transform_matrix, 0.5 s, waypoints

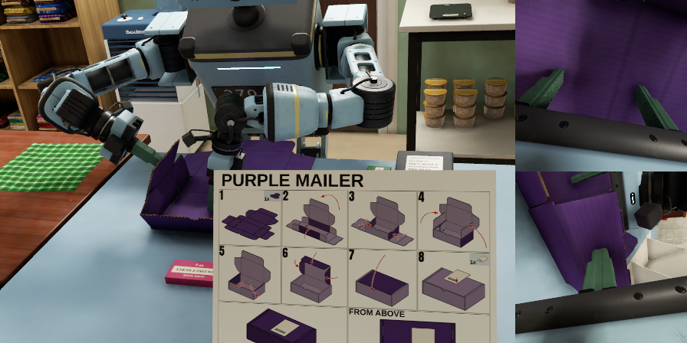R 568 -119 125, 1 81 -59, 2 59 81, 0. L 518 -7 17, 0 -26 -97, -100 0 0, 101. Base. Camera 1637 422 695, -85 -25 -47, -23 97 -10
right matrix: -1.000 0.015 0.015 0.568 0.021 0.591 0.807 -0.119 0.004 0.807 -0.591 0.125; gripper: 0.000
left matrix: -0.005 -1.000 0.000 0.518 -0.967 0.005 -0.256 -0.007 0.256 -0.001 -0.967 0.017; gripper: 0.101
base: 0.000 0.000 0.000

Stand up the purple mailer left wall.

right matrix: -1.000 0.018 0.014 0.569 0.022 0.591 0.806 -0.143 0.006 0.806 -0.592 0.133
left matrix: 0.012 -1.000 0.006 0.520 -0.968 -0.013 -0.252 -0.008 0.252 -0.002 -0.968 0.003
